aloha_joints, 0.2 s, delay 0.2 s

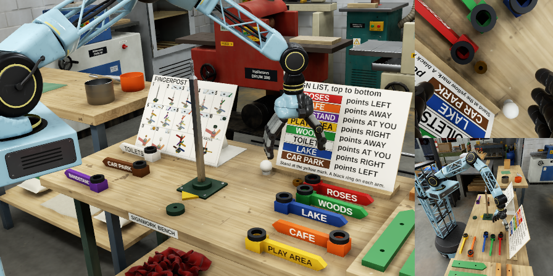R joints -21 64 -40 81 -132 -52 -4, 848 -39 135, 2 0 -100, -87 49 -1, 140, tips 0 -84 176, 30 80 178, 0 80 179, -30 80 179. Torso joints 586. Base. Camera -79 -1100 711, 47 81 -36, 85 -53 -7
[-0.364, 1.125, -0.700, 1.410, -2.300, -0.901, -0.070, 0.92, 0.000, -0.084, 0.176, 0.030, 0.080, 0.178, 0.000, 0.080, 0.179, -0.030, 0.080, 0.179, 0.586, 0.000, 0.000, 0.000]

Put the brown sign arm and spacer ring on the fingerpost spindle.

[-0.553, 1.038, -0.757, 1.546, -2.220, -0.878, 0.312, 0.75, 0.000, -0.072, 0.176, 0.030, 0.063, 0.178, 0.000, 0.063, 0.179, -0.030, 0.065, 0.178, 0.585, 0.000, 0.000, 0.000]
